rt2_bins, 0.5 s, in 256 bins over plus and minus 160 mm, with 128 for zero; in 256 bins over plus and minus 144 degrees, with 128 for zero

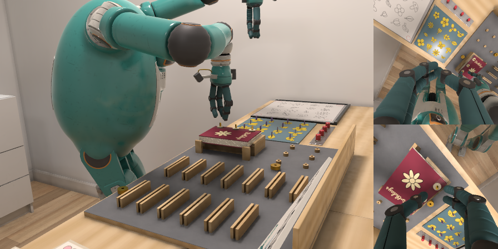R 329 -207 109, 0 -1 -100, -29 96 -1, 30, tips 0 -24 146, 12 24 147, -12 22 147. L 468 -18 336, 1 0 -100, -1 -100 0, 0, tips 0 5 144, 12 -4 146, -12 -4 147. Base. Camera 208 -1293 375, 1 97 -26, 100 -2 -5

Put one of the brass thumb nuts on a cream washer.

0 188 127 128 128 128 152 199 128 128 128 128 128 128 128 128 128 128 128 128 128 128 128 255 128 128 128 128 128 128 128 128 128 128 128 128
